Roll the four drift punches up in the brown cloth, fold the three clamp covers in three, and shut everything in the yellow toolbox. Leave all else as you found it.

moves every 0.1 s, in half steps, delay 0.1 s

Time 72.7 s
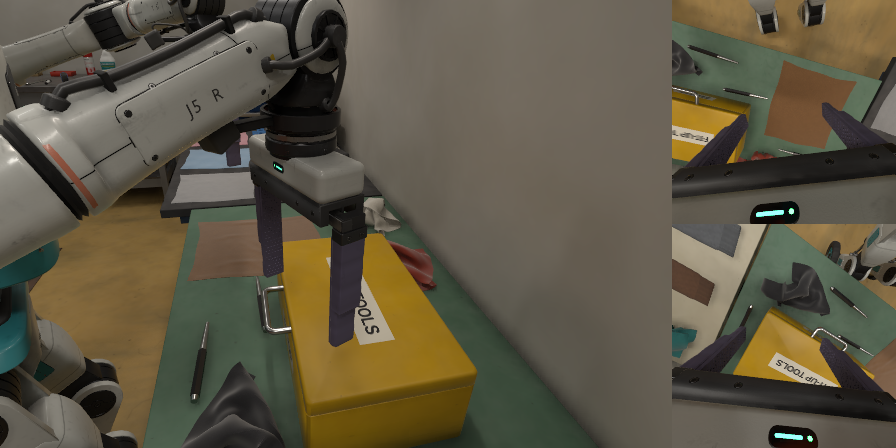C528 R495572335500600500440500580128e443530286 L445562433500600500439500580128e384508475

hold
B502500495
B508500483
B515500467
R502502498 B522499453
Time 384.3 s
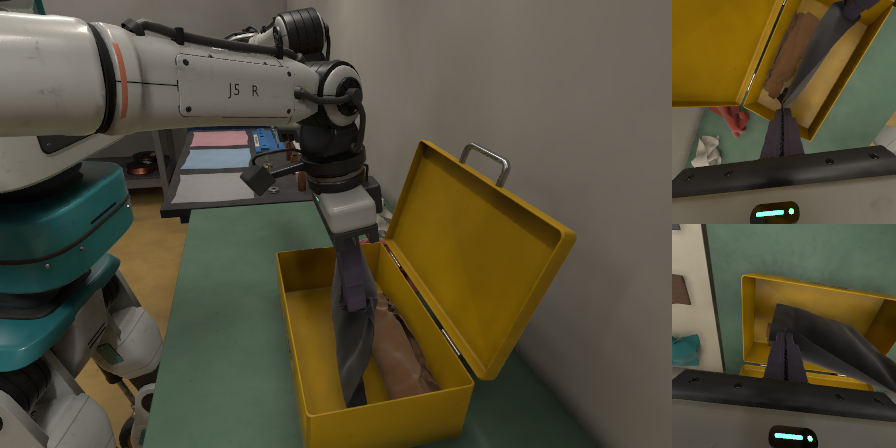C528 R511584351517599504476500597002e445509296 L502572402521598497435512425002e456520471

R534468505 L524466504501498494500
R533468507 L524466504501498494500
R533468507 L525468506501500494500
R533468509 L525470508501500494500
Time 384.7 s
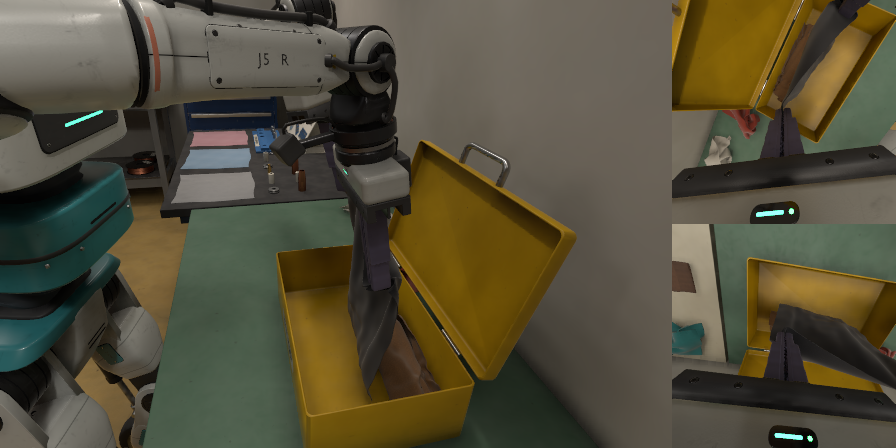C528 R519576352517599504476500597002e448508302 L508564402525597497436515425002e455516469

R533470509 L525470506501498494500
R531472507 L525472506503498494500
R527476506 L523474506
R521482505 L519480505501500496500
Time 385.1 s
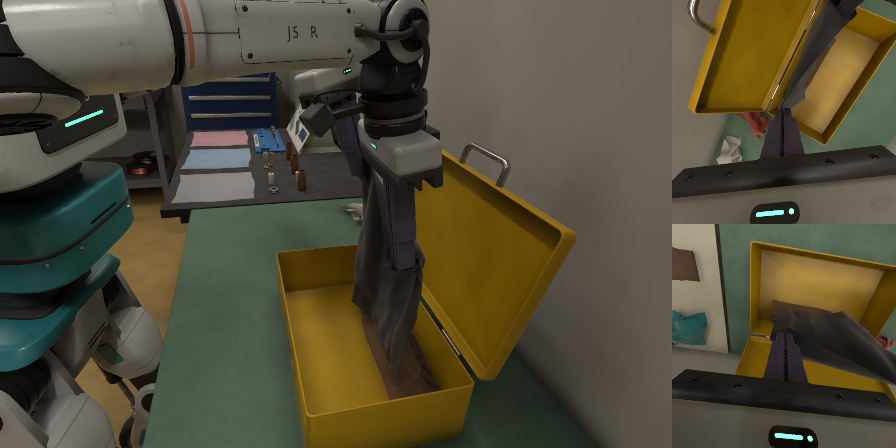C528 R526570354517599504476500597002e451507309 L513558404529596499437518424002e455513466

R516488504 L514488504
L508494501
R502498500
hold
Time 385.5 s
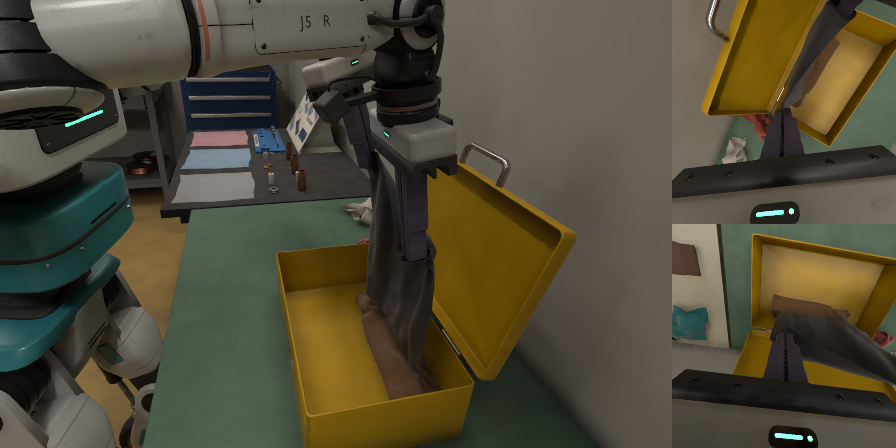C528 R528568355517598504476500597002e453507313 L516556405530595499437519425002e455512465

hold
hold
hold
hold
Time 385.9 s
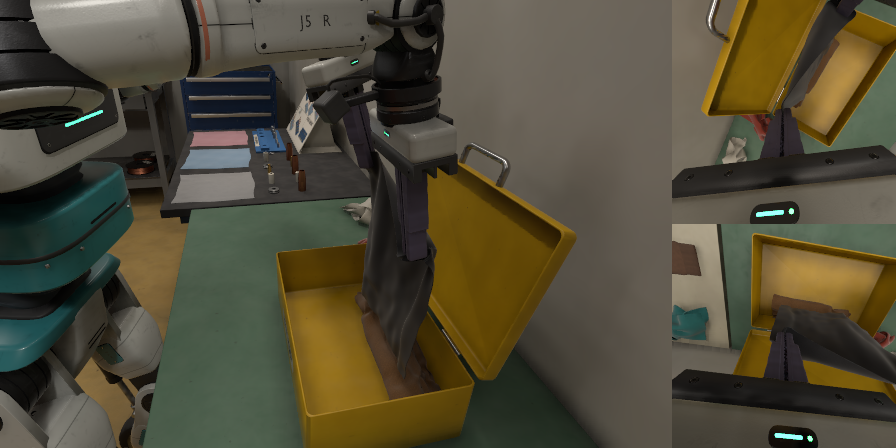C528 R528567355517598504476500597002e453507313 L516556405530595499437519425002e455512465

hold
hold
hold
hold
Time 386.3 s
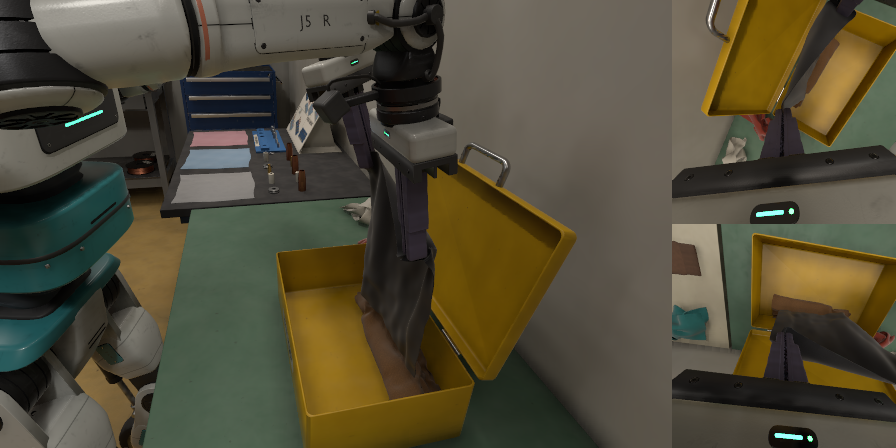C528 R528567355517598504476500597002e453507313 L516556404530595499437519425002e455512465

hold
hold
hold
hold
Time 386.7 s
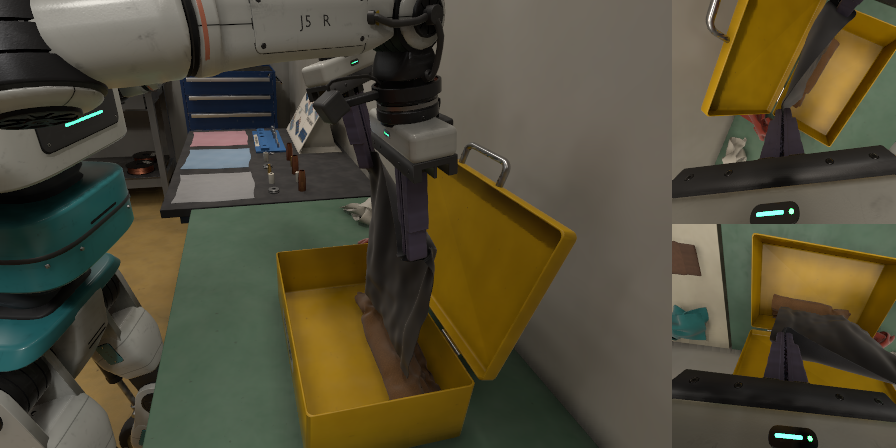C528 R528567355517598504476500597002e453507313 L516556405530595499437519425002e455512465

hold
hold
hold
hold
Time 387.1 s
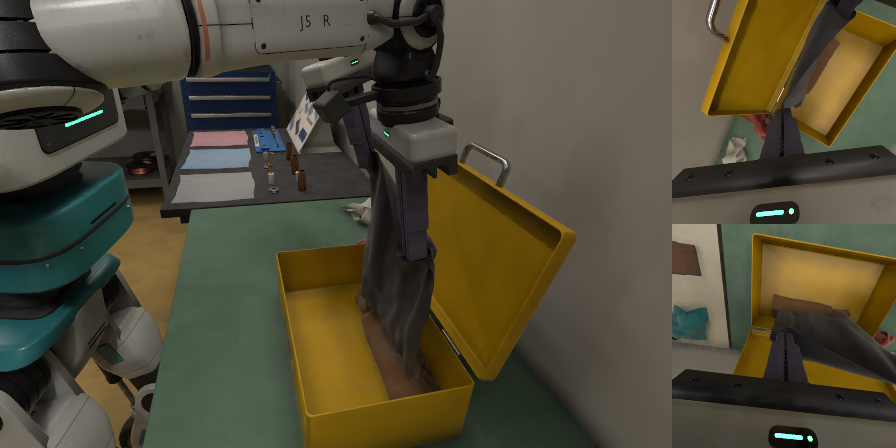C528 R528567355517598504476500597002e453507313 L516556405530595499437519425002e455512465

hold
hold
hold
hold
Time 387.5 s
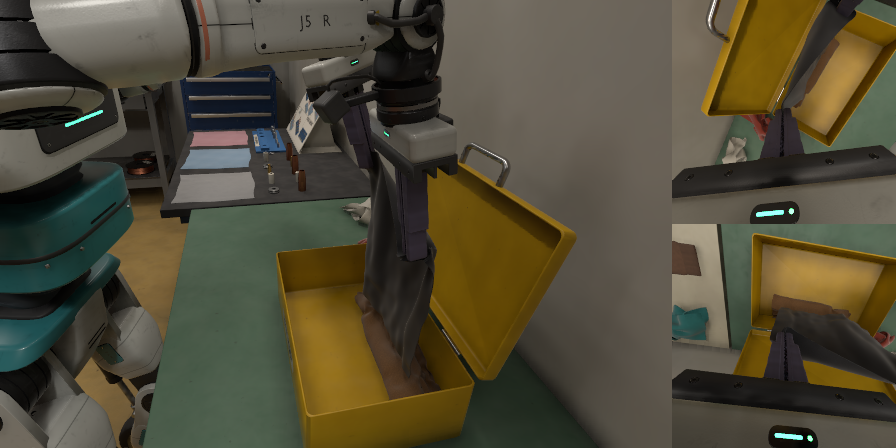C528 R528567355517598504476500597002e453507313 L516556405530595499437519425002e455512465

hold
hold
hold
hold
